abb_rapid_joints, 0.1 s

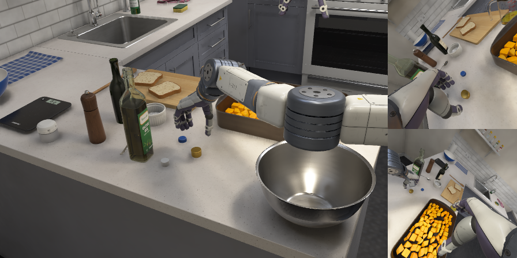R joints 118 30 -79 97 -97 97 -114, 540 -82 1288, 0 0 -100, 100 0 0, 96, tips 15 -12 123, 21 106 124, 4 106 125, -13 107 122, -28 104 102. L joints 95 30 -101 67 79 -51 32, 742 172 1015, -1 0 -100, -98 20 1, 55, tips 14 -12 125, 21 -82 125, 4 -82 125, -12 -83 122, -27 -85 109. Torso joints 720. Camera 228 980 1595, 47 -71 -52, -86 -51 -7
T_ROB_R: MoveAbsJ [117.6,30.1,-79.3,97.1,-97.4,96.8,-114.2], vmax, fine, tool0;
T_ROB_R: g_MoveTo 96.0;
T_ROB_R: Set_thumb [14.9,-12.0,123.1];
T_ROB_R: Set_index [21.1,105.6,124.2];
T_ROB_R: Set_middle [3.9,106.3,125.3];
T_ROB_R: Set_ring [-12.6,106.7,121.6];
T_ROB_R: Set_little [-28.1,104.4,102.2];
T_ROB_L: MoveAbsJ [94.8,30.0,-100.9,66.7,78.8,-51.3,31.6], vmax, fine, tool0;
T_ROB_L: g_MoveTo 55.4;
T_ROB_L: Set_thumb [14.5,-11.9,124.7];
T_ROB_L: Set_index [21.0,-82.4,125.2];
T_ROB_L: Set_middle [4.1,-82.2,125.0];
T_ROB_L: Set_ring [-12.4,-82.8,121.7];
T_ROB_L: Set_little [-27.3,-85.3,109.2];
Set_torso [720.3];

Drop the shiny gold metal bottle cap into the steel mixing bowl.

T_ROB_R: MoveAbsJ [117.8,30.0,-79.2,96.9,-97.3,97.0,-114.2], vmax, fine, tool0;
T_ROB_L: MoveAbsJ [92.7,28.2,-101.3,64.0,78.4,-49.1,31.2], vmax, fine, tool0;
T_ROB_L: Set_thumb [14.6,-11.6,124.7];
T_ROB_L: Set_index [20.9,-82.5,125.2];
T_ROB_L: Set_middle [4.1,-82.6,125.9];
T_ROB_L: Set_ring [-12.4,-82.7,121.7];
Set_torso [718.3];
